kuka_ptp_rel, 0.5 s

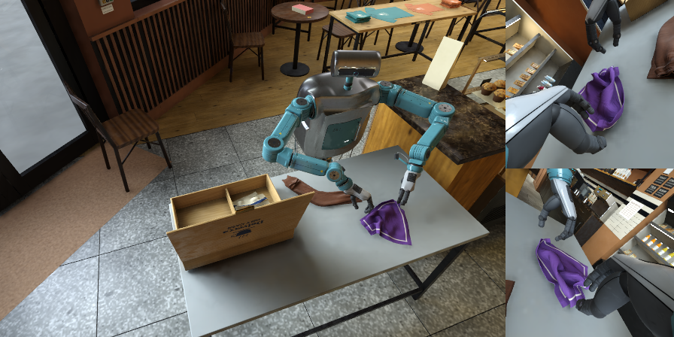R joints 96 53 -92 106 63 -34 26, 599 -149 87, 20 16 -97, 74 62 26, 27, tips 15 26 124, 21 68 125, 4 68 125. L joints 103 34 -100 97 70 -46 30, 590 73 64, 1 -1 -100, -75 66 -2, 48, tips 15 -16 124, 21 -78 126, 4 -78 125. Torso joints 196. Base. Camera 1232 -857 1162, -68 22 -70, 32 95 -2

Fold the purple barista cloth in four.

R: GRIP(26.8)
L: PTP_REL {A1 -3.07, A2 -1.77, A3 -0.67, A4 -2.68, A5 -2.08, A6 1.47, A7 0.00}
L: GRIP(48.0)
